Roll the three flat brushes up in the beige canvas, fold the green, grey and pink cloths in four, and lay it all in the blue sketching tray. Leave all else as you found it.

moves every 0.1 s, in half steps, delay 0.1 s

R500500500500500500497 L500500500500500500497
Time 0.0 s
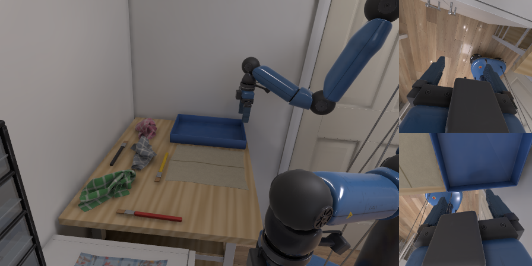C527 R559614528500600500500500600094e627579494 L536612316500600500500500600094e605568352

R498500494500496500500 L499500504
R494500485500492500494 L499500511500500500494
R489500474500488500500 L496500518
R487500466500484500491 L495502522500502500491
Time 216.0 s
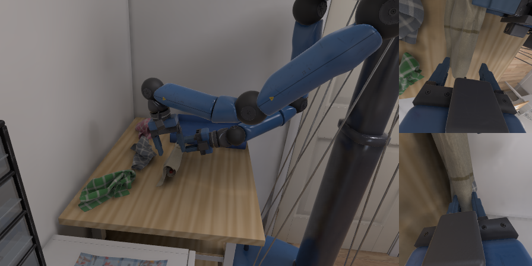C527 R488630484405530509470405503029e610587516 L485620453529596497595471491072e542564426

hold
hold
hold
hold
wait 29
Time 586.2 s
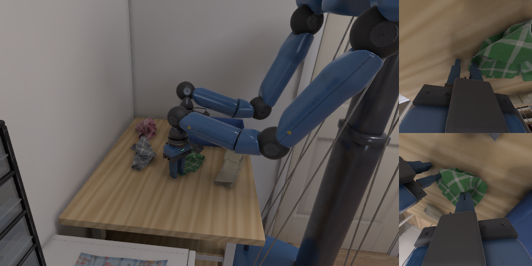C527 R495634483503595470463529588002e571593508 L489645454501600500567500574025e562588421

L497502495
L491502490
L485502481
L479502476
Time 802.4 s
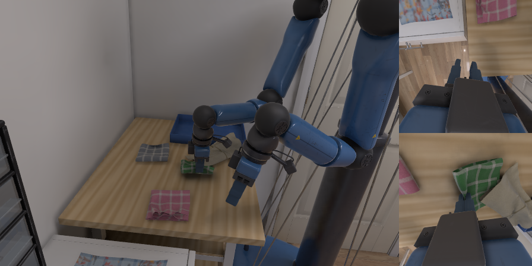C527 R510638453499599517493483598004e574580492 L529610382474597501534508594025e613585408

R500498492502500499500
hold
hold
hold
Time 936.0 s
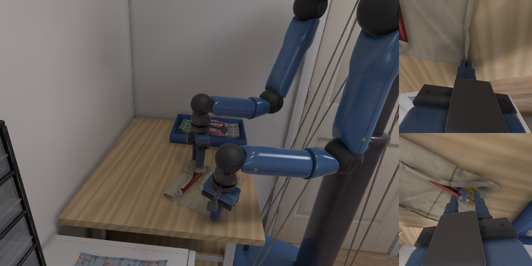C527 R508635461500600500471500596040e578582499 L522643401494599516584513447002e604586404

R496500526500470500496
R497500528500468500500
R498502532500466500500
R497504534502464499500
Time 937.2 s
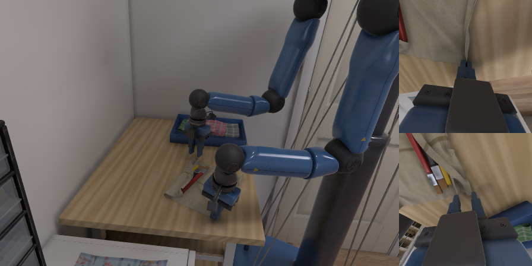C527 R506637481500600500414500551028e582584505 L522643401494599516584513447002e604586404

R498502509500490500500
hold
R500498500500500500497
hold
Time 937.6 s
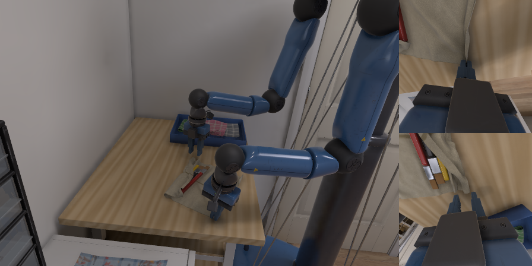C527 R506637483500600500410500544028e582584505 L522643401494599516584513447002e604586404

hold
R500500500
hold
hold
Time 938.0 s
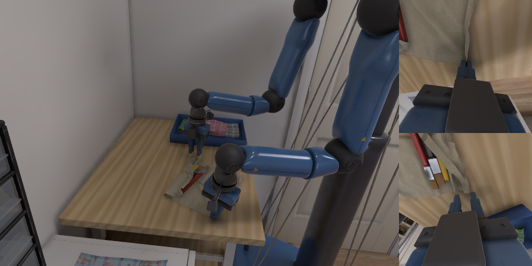C527 R506637483500600500410500545025e582584505 L522643401494599516584513447002e604586404

hold
R498506501500496500500
R496514501500490500500
R494518502500490500500
R496518501500492500500
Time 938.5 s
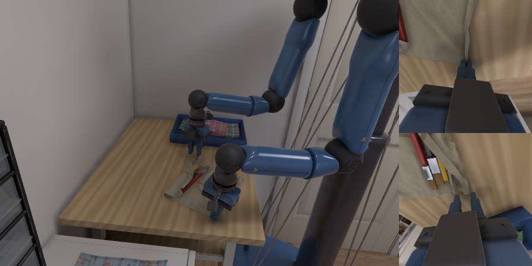C527 R505639483500600500409500541025e582584505 L522643401494599516584513447002e604586404

R498516501
R500514500
R500512500
R500512500
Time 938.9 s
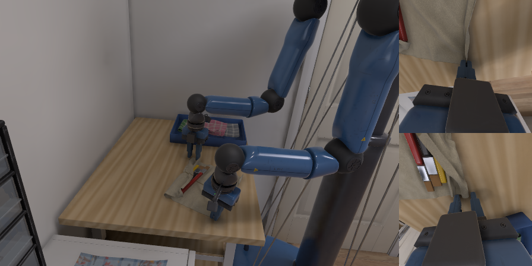C527 R505643483501600500408501538025e581584505 L522643401494599516584513447002e604586404

R502510499
hold
R500502500
hold
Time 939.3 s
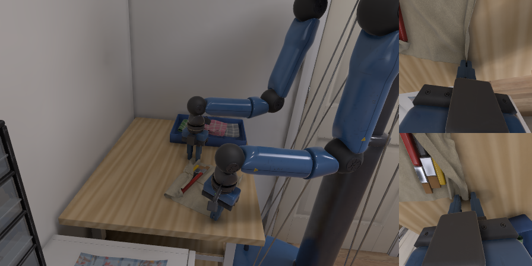C527 R505645483501600500408501538025e581584505 L522643401494599516584513447002e604586404

hold
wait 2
R500502500
R500506500
R500506500
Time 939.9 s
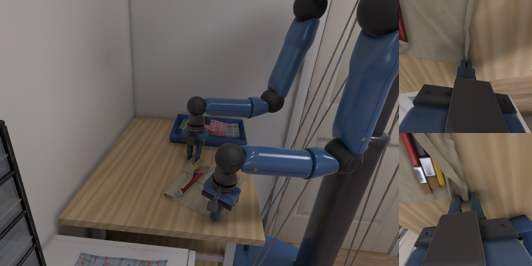C527 R505645483500600500408500538025e581584505 L522643401494599516584513447002e604586404

R502506499
hold
R502506499502500499495
R502504499
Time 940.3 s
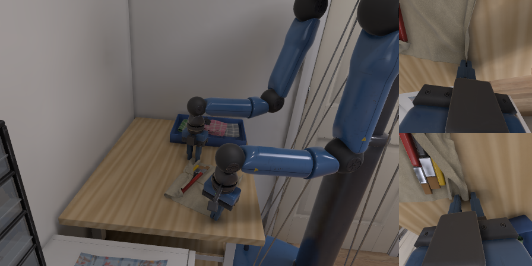C527 R505645483500600500408500538025e581584505 L522643401494599516584513447002e604586404

hold
hold
hold
R501502502
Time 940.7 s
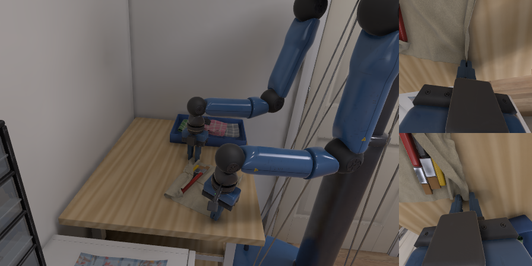C527 R505645483500600500408500538020e581584505 L522643401494599516584513447002e604586404

R501504502500500500496
hold
R500502500
hold
R500504500500500500497
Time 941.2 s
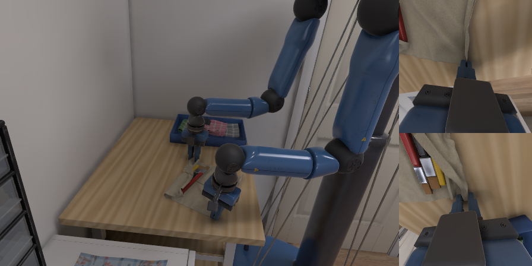C527 R505645483500600500408500538016e581584505 L522643401494599516584513447002e604586404

hold
hold
hold
R501502502502500499496
hold
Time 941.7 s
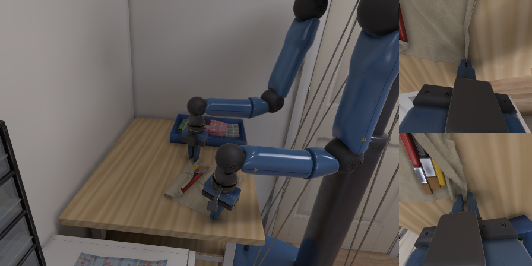C527 R505645483500600500408500538013e581584505 L522643401494599516584513447002e604586404

R500504500500500500500
hold
R501504502500500500497
hold
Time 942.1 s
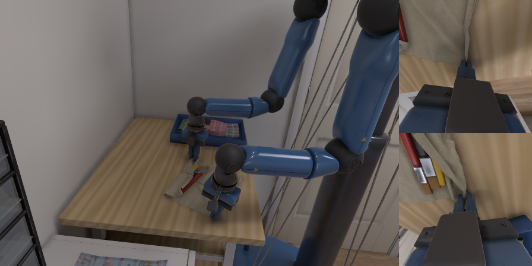C527 R505645483500600500407500538006e581584505 L522643401494599516584513447002e604586404

R500504500500500500503
hold
R502504501502500499497
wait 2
R500504500500500500497
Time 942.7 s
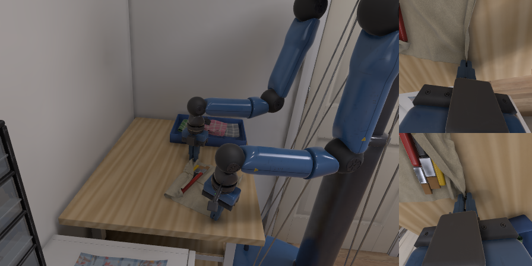C527 R505645483500600500407500538008e581584505 L522643401494599516584513447002e604586404

R500504500500500500497
hold
hold
R500502500500500500504
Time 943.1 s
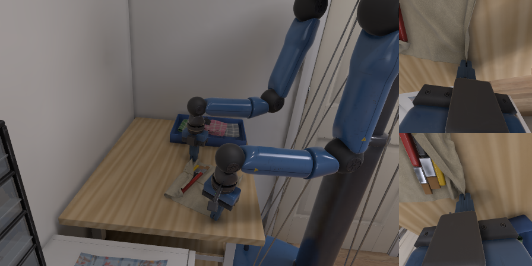C527 R505645483500600500407500538002e581584505 L522643401494599516584513447002e604586404

hold
hold
hold
hold
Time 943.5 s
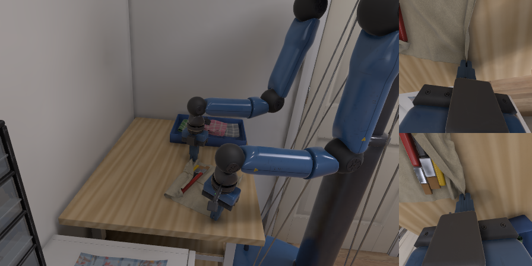C527 R505645483500600500407500538002e581584505 L522643401494599516584513447002e604586404

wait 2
R502498501
R502494501
R502488499
R501484498
R501482498
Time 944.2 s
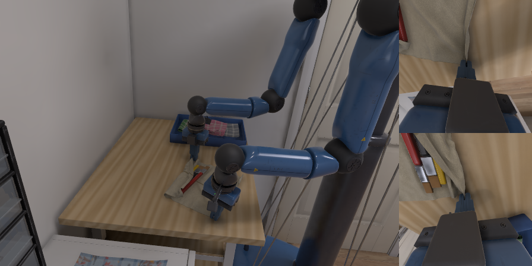C527 R505644483500600500407500538002e582584505 L522643401494599516584513447002e604586404

R502482499
R504484499500502500500
R507484496
R511482493500502500500
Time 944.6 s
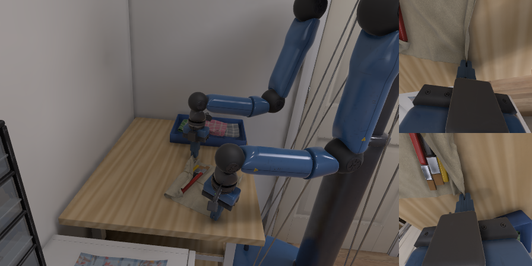C527 R505640482500600500408500538002e582584505 L522643401494599516584513447002e604586404

R514484492500504500500
R516488492
R516492492499504498500
R514496492
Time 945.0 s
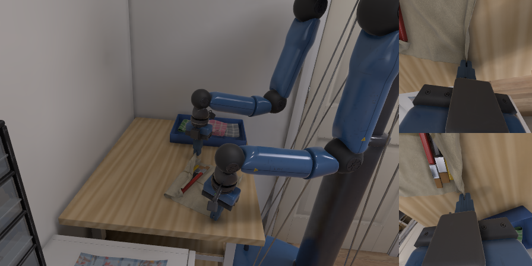C527 R508637481500600500409500540002e584584506 L522643401494599516584513447002e604586404

R514500492500504500500
R514502492
R516502492500502500500
R519502493500504500500
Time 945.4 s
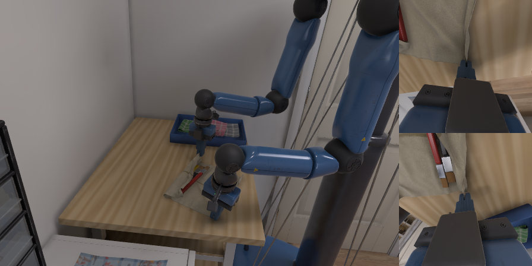C527 R511636479500600500410500543002e586585506 L522643401494599516584513447002e604586404

R517504493500504500500
R514504492500504500500
R513504493
R513506495500504500500
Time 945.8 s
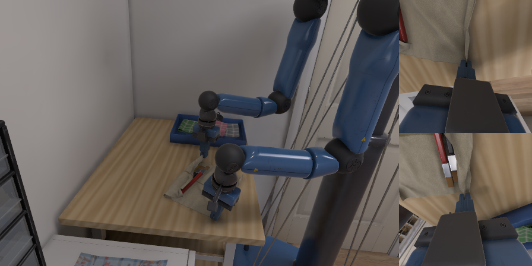C527 R515637477500600500411500545002e589585506 L522643401494599516584513447002e604586404

R513508495500504500500
R513510495500504500500
R513512495500504500500
R513512495500504500500
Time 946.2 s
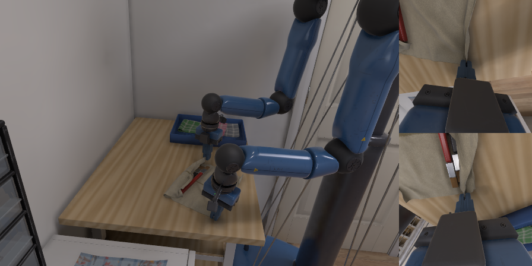C527 R518639476500600500412500548002e591585507 L522643401494599516584513447002e604586404

R511510495500504500500
R509508496
R505504497500502500500
R502502499
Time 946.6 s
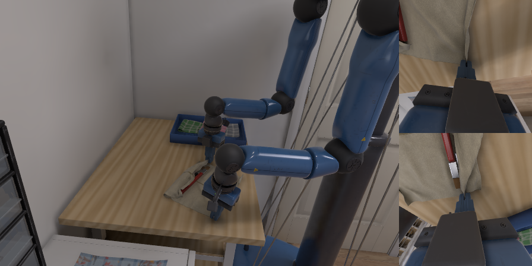C527 R520641475500600501413500550002e593586508 L522643401494599516584513447002e604586404

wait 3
R500500500500500500510
R500500500500500500505
R500500500500500500508
R502500499
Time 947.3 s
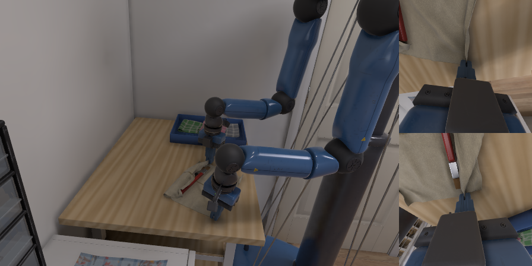C527 R521642475500600501414500551002e593586508 L522643401494599516584513447002e604586404

hold
hold
hold
hold
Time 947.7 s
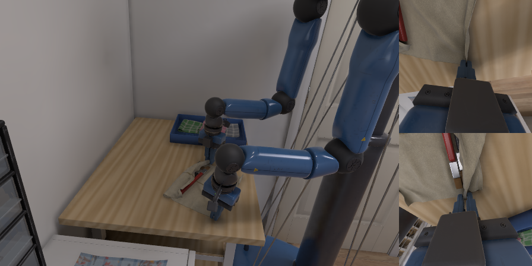C527 R521642475500600501414500551010e593586508 L522643401494599516584513447002e604586404

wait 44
R500500500500500500505
hold
R505500503
R509500504
R512500507
R515498509
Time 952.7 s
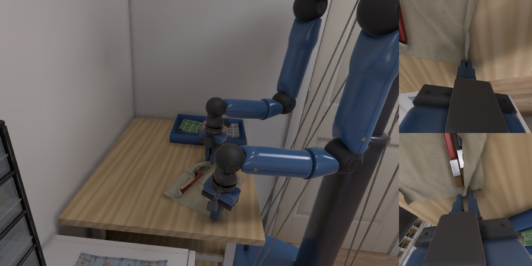C527 R522642475500600500414500551015e594586508 L522643401494599516584513447002e604586404

R517494508
R514488507
R514484505
R514480505
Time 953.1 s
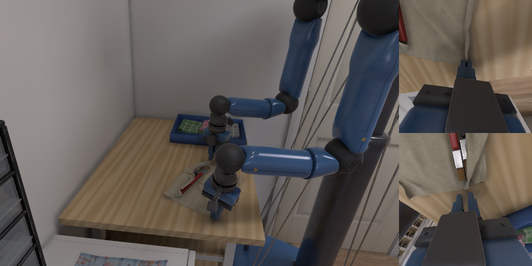C527 R525640477500600500414500551015e598586510 L522643401494599516584513447002e604586404

R516480498500500500504
R522484488501498502500
R528488474501498504509
R533490460503496503500
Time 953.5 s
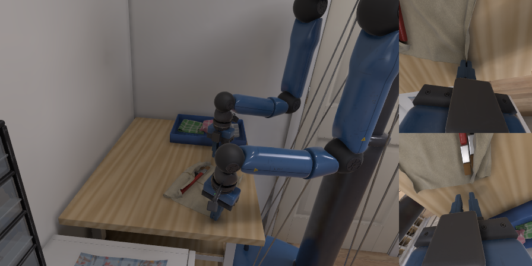C527 R530636476499600501413499550024e600586511 L522643401494599516584513447002e604586404

R535490452503496503504
R536492447501498504500
R539500442501498502500
R543508435
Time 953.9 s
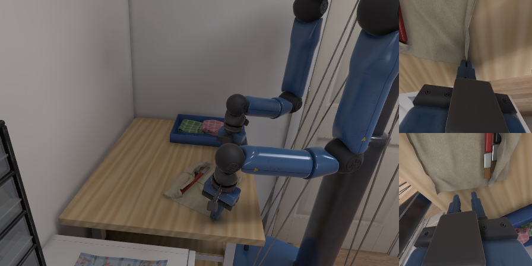C527 R537635465496600503412495548028e602586512 L522643401494599516584513447002e604586404

R540512434
R534514441
R523510461
R510504483
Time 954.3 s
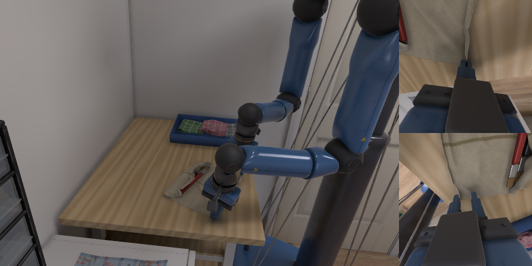C527 R546637452496600503412495547028e600586511 L522643401494599516584513447002e604586404

hold
hold
hold
hold
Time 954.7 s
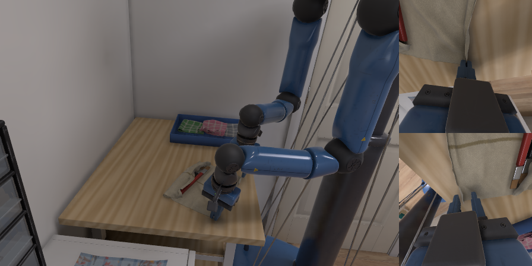C527 R546638451496600503412495548028e600586510 L522643401494599516584513447002e604586404

R505504503500502500497
R509510504499504498494
R510514506499504498500
R507514504499504498500
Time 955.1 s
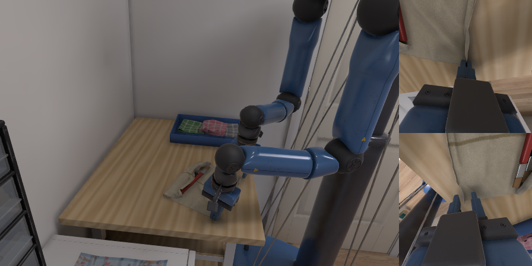C527 R548639451497600502413496549028e600586511 L522643401494599516584513447002e604586404

R505514503
R502514501
R502514499
R499512498
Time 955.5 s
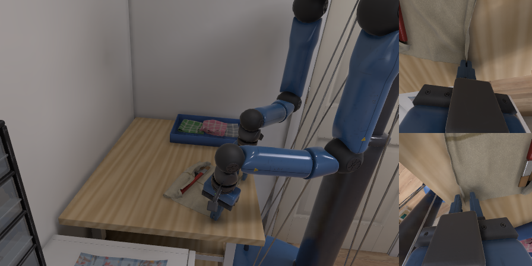C527 R548642452498600502414497550022e601586512 L522643401494599516584513447002e604586404

R500510500
R500508500
hold
hold
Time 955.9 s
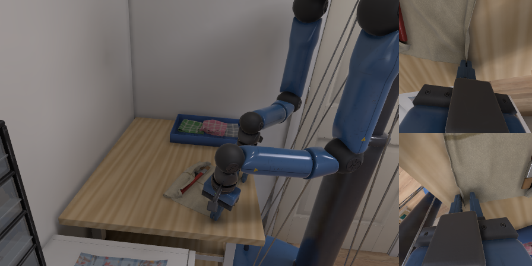C527 R548645452498600502414497550022e601586512 L522643401494599516584513447002e604586404

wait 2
R500502500
hold
R500504500
hold
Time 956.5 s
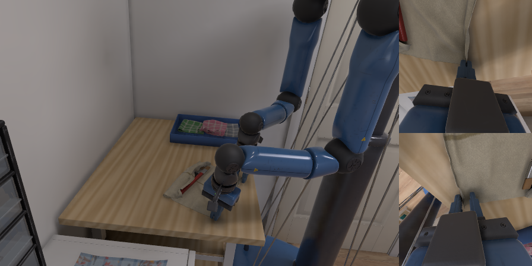C527 R548645452498600502414497550022e601586512 L522643401494599516584513447002e604586404

R500504500
R500504500500500500497
hold
R500504500500500500494
hold
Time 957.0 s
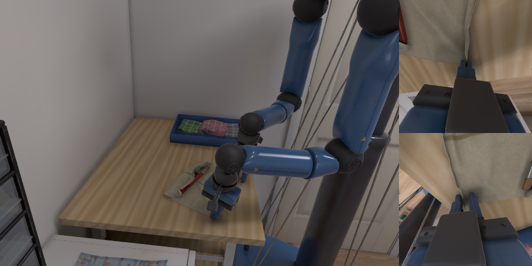C527 R548645452497600502414497550016e601586512 L522643401494599516584513447002e604586404

R501504502500500500497
hold
R501502502500500500497
hold
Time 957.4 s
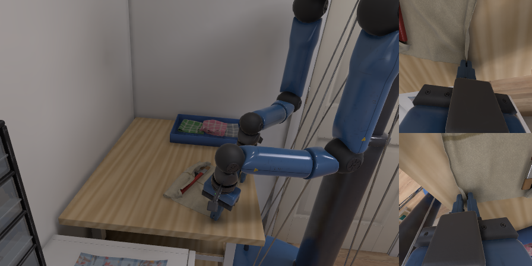C527 R548645452497600502414496550010e601586512 L522643401494599516584513447002e604586404

hold
R500504500
R500504500500500500497
R501504502500500500508
R501502502499500498497
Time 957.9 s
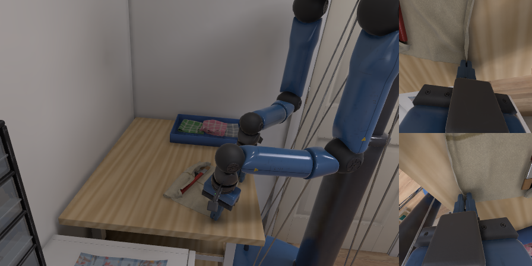C527 R548645452497600502414496550008e601586512 L522643401494599516584513447002e604586404

hold
R500504500
hold
R501504502500500500504
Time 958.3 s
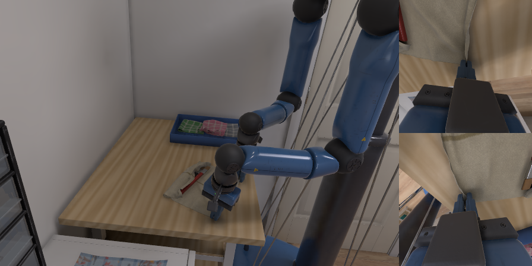C527 R548645452497600502414497550007e601586512 L522643401494599516584513447002e604586404

R501502502500500500504
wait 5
R500504500
hold
hold
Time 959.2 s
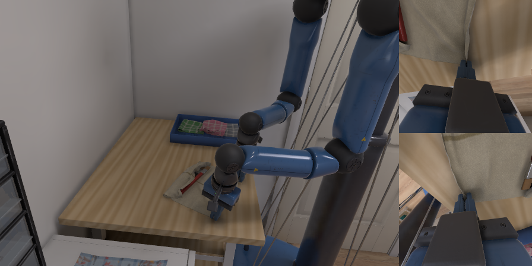C527 R548645452497600502414497550007e601586512 L522643401494599516584513447002e604586404

R499496502 L498496501498498501500
R499490502498500501500 L496490501496496501500
R497480503499500502500 L495484503494496502500
R497474505499500502500 L495478503492496502500
R495472505497500503500 L495476505492498502500
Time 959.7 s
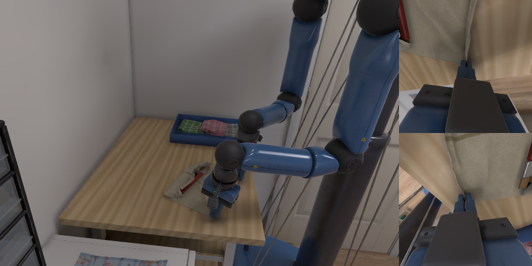C527 R547643452497600501414496550007e602586512 L521641401493599513585513449002e604586404

R493472506 L493476506494498500500
R493474506499500502500 L491476506496498501500
R491474506499500504500 L489474505497498503500
R489474507501500504500 L487470507497500503500
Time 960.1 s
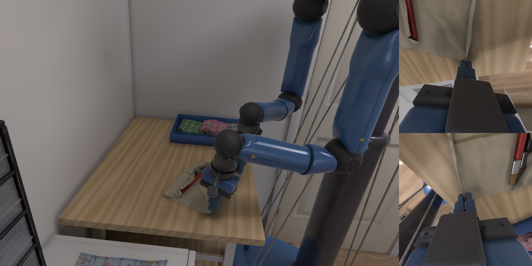C527 R546637453495600499414496551007e602586513 L520636403492599508586511450002e604586403

R489474507501500504500 L487470507499500502500
R493482504 L493482504
L499496502501500502500
L500500500
